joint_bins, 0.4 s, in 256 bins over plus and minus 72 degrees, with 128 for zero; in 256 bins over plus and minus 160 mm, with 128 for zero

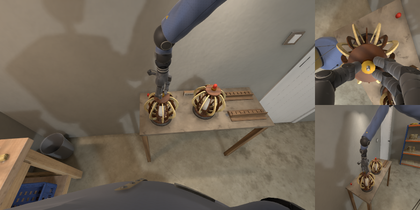R joints 123 0 -140 110 -34 16 -150, 669 57 264, 0 0 -100, 96 -28 0, 23, tips 0 -24 177, 15 22 178, -15 21 179. Torso joints 857. Base. Head 8 53. Camera 131 9 865, 60 8 -80, 14 -99 0

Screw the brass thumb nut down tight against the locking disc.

122 134 137 127 116 125 171 11 128 133 125 128 124 126 128 123 126 128 128 128 128 128 128
